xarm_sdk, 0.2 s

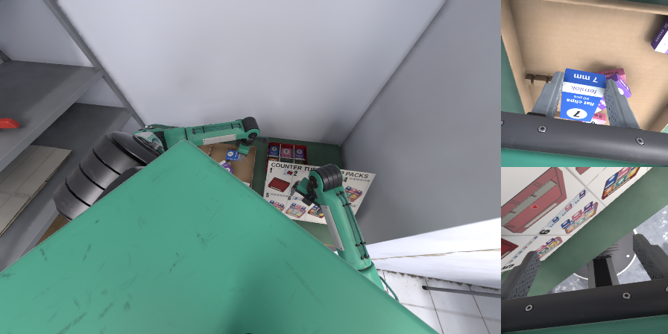R 424 24 1010, 0 0 -100, 0 -100 0, 110. L 470 409 942, -9 19 -98, -88 -48 -1, 48. Base. Camera 107 46 1657, 40 33 -85, 64 -77 0
right.set_servo_cartesian([423.7, 23.7, 1010.3, 179.9, 0.1, 0.0])
right.set_gripper_position(850)
left.set_servo_cartesian([470.3, 409.0, 942.1, -179.6, 12.1, -61.4])
left.set_gripper_position(371)
base.move(0.0, 0.0, 0.0)

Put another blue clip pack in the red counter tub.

left.set_servo_cartesian([505.8, 384.8, 943.9, -179.6, 10.5, -81.9])
left.set_gripper_position(294)
base.move(0.0, 0.1, 0.0)
